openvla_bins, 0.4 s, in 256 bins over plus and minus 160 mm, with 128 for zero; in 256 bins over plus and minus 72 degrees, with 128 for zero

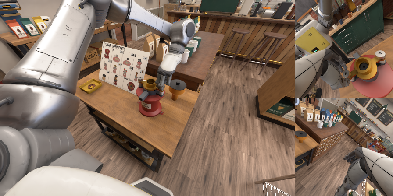R 499 17 125, 0 70 71, 42 -65 64, 104, tips 9 -10 133, 25 112 135, 7 113 135, -11 113 131. L 75 -67 520, 0 69 72, 50 -62 60, 28, tips 15 -28 135, 25 -73 135, 6 -73 135, -11 -43 71. Base. Head 25 45. Camera 546, 0 -70 -71

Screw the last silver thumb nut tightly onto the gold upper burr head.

128 128 128 128 128 128 255 128 128 128 128 128 128 128 128 128 128 128 128 127 129 127 128 66 65 69 128 128 128 128 128 128 128 128 128 128 128 128 128 128 128 128 128
